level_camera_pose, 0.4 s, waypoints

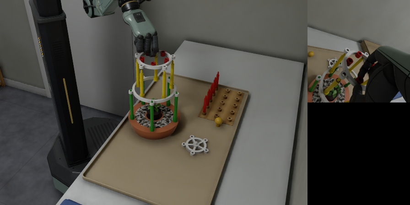R -25 596 1072, 2 100 -6, 50 -6 -86, 8, tips 22 36 129, 25 73 131, 8 54 76, -13 52 68. Base. Camera 907, 0 60 80, 100 0 0
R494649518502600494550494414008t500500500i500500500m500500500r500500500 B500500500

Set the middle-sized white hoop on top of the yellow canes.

R494652518503600494551494414000t500507497i500493497m500499501
